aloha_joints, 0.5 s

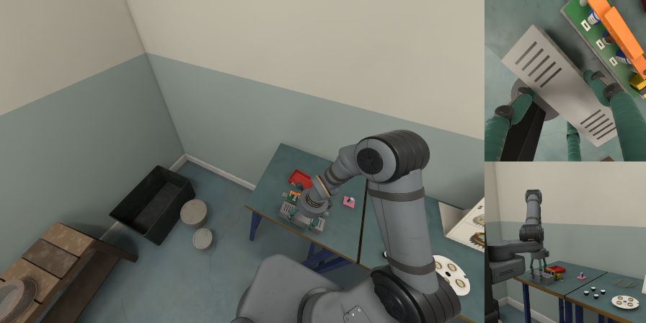R joints 37 -83 41 130 -2 10 133, 384 110 35, 0 0 -100, 100 0 0, 81. Torso joints 786. Camera 7 205 814, 55 30 -78, 48 -88 0
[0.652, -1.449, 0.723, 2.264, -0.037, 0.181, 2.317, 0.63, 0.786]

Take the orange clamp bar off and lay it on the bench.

[0.652, -1.449, 0.724, 2.264, -0.036, 0.181, 2.316, 0.77, 0.786]
